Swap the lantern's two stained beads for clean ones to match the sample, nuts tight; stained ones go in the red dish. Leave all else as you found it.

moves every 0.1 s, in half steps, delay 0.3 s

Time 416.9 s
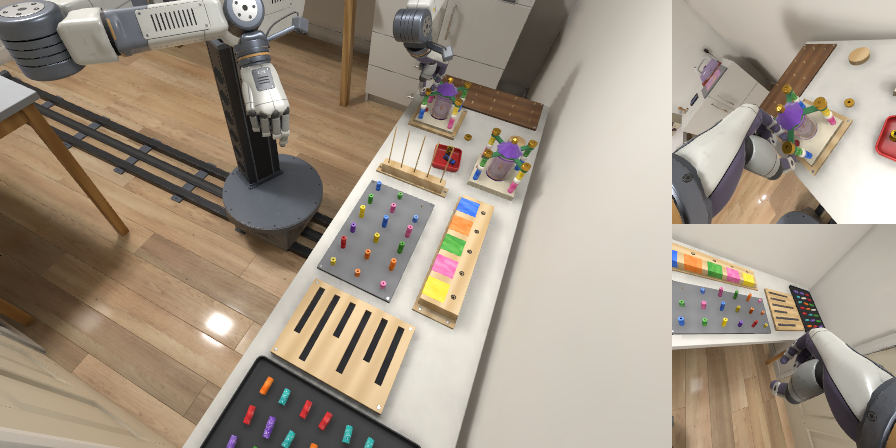C554 R473631401500600500537500407018t515524625i515569626m506543574r490540566l478539560e384583397 L570654479501600500424500435014t515474624i515432626m507456574r490460565l479461560e579582535

hold
Lt500496500i500506500
hold
Lt500496500i500506500
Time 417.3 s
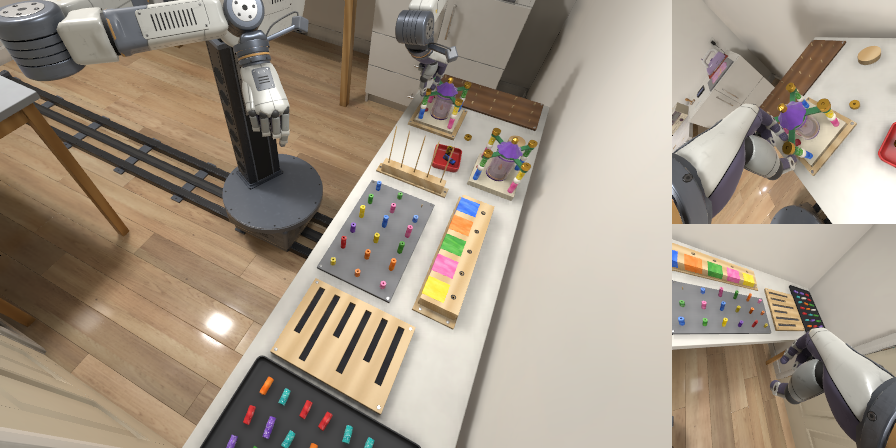C554 R473631401500600500537500407018t515524625i515569626m506543574r490540566l478539560e384583397 L570654479500600500425500434014t515474624i515432626m507456574r490460565l479461560e579582534

Lt500496500i500501499
Lt500498500i500505499
Lt501492498i502511497m500500498r500499499l500500498
Lt501486495i503517494m500500497r500500497
Lt501484495i503518494m500500497l501500497
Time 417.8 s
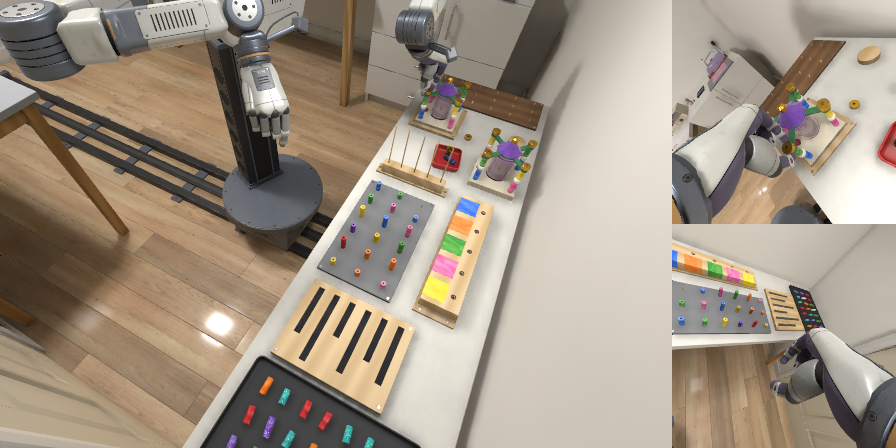C554 R473631401500600500537500407018t515524625i515569626m506543574r490540566l478539560e384583397 L570654479500600500425500434008t515470625i515437626m507456574r490460565l479461560e579582534

L500498500500510500500t502483495i503518494m500500497r500500497
L499498498500532500500m500500497r500500497l501499497
L499500498498558501500m500500497e503486533
L500500500498582501500m500500497r500500497l500500498
L500500500500598500500t501484495m500500497r500499497l500500498
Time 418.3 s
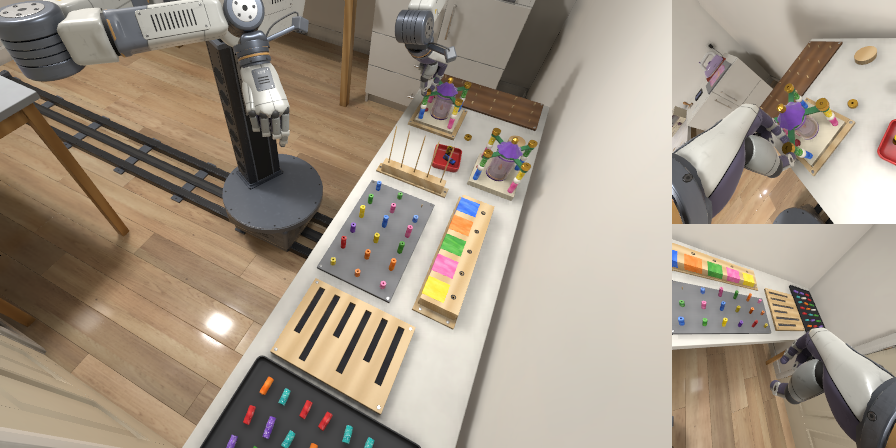C554 R473631401500600500537500407018t515524625i515569626m506543574r490540566l478539560e384583397 L570654479500600501419500442006t515469624i516439626m507456570r490460562l479461556e579582536

L500500500499606498500e501500598
L500500500500606500500m500500497r500499498l500499498
L500500500500606500500e487508617
L500500500500604500500
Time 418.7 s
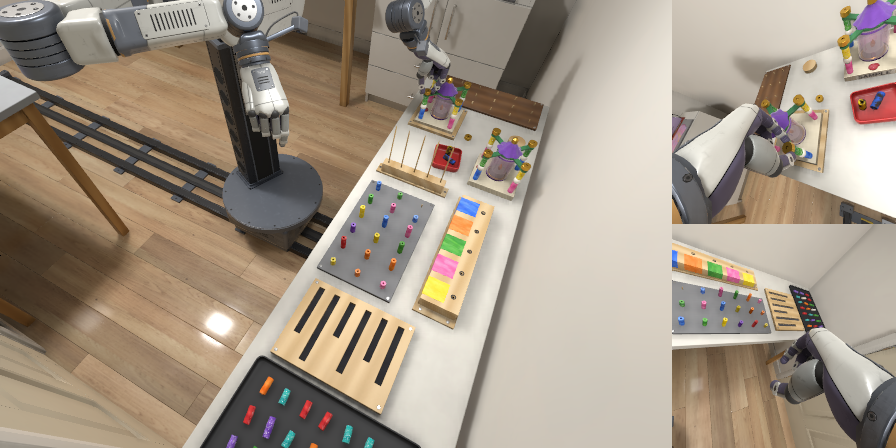C554 R473631401501600500537500407018t515524625i515569626m506543574r490540566l478539560e384583397 L570654479500600500400500504007t515469624i516439626m507456566r490460558l479460553e579580551

L498500501498604501500m500499498r500499499l500499499
L498500501498598501500
L498500501498588501500
L500500500500580500500t502483495r499499499
